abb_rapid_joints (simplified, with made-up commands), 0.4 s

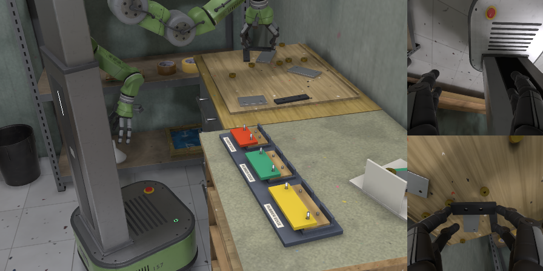R joints 10 -16 61 75 137 143 -14, 502 -217 959, 19 19 -96, -68 73 1, 78, tips 18 -50 146, 18 45 147, -18 39 147, -18 -39 147. L joints -6 -33 17 61 159 82 -109, 59 189 552, -42 0 -91, 0 -100 0, 126, tips 18 74 147, 18 -74 147, -18 -74 147, -18 74 147. Torso joints 748. Base. Camera -452 -1395 1465, 44 74 -50, 84 -53 -5
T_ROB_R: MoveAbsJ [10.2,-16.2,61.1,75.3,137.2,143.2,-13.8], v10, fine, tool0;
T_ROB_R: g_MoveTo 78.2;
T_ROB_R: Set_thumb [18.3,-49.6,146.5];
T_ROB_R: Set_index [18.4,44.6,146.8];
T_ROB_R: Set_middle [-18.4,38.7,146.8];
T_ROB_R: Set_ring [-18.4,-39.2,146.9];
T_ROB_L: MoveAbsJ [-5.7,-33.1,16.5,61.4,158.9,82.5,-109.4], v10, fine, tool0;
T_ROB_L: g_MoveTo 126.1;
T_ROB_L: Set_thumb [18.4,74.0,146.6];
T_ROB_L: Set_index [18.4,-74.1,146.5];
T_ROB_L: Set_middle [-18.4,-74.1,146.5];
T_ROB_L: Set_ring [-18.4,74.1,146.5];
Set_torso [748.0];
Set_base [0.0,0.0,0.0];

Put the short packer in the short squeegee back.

T_ROB_R: MoveAbsJ [30.1,-13.7,61.2,72.2,136.3,144.2,-17.7], v400, fine, tool0;
T_ROB_R: g_MoveTo 63.4;
T_ROB_R: Set_thumb [18.3,-44.7,146.6];
T_ROB_R: Set_index [18.4,39.2,146.7];
T_ROB_R: Set_middle [-18.4,39.1,146.8];
T_ROB_R: Set_ring [-18.4,-39.3,146.9];
T_ROB_L: MoveAbsJ [-5.8,-33.1,16.5,61.4,158.9,82.5,-109.3], v10, fine, tool0;
